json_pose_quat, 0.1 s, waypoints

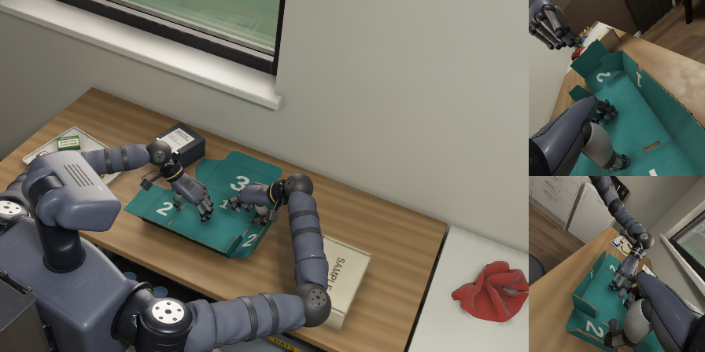R 554 -114 917, 0 14 -99, -7 99 14, 26, tips 16 16 107, 17 72 108, 6 43 74, -10 40 66, -21 39 59. L 560 80 796, 2 -1 -100, -14 99 -1, 74, tips 8 -2 124, 19 -91 125, 3 -90 125, -12 -84 122, -28 -87 110. Base. Camera -410 -649 2160, 64 33 -70, 52 -85 8
{"right": {"position": [0.554, -0.114, 0.917], "rotation": [0.003, -0.036, 0.997, 0.068], "gripper": 0.026, "thumb": [0.016, 0.016, 0.107], "index": [0.017, 0.072, 0.108], "middle": [0.006, 0.043, 0.074], "ring": [-0.010, 0.040, 0.066], "little": [-0.021, 0.039, 0.059]}, "left": {"position": [0.560, 0.080, 0.796], "rotation": [0.012, -0.069, 0.998, -0.005], "gripper": 0.074, "thumb": [0.008, -0.002, 0.124], "index": [0.019, -0.091, 0.125], "middle": [0.003, -0.090, 0.125], "ring": [-0.012, -0.084, 0.122], "little": [-0.028, -0.087, 0.110]}, "base": [0.000, 0.000, 0.000]}

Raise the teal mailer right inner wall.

{"right": {"position": [0.560, -0.151, 0.917], "rotation": [-0.003, -0.035, 0.991, 0.132], "gripper": 0.025, "thumb": [0.017, 0.019, 0.107], "index": [0.016, 0.074, 0.107]}, "left": {"position": [0.555, 0.083, 0.777], "rotation": [-0.002, -0.067, 0.998, 0.007], "gripper": 0.059, "thumb": [0.015, -0.005, 0.125], "index": [0.021, -0.088, 0.126], "middle": [0.004, -0.090, 0.125]}}
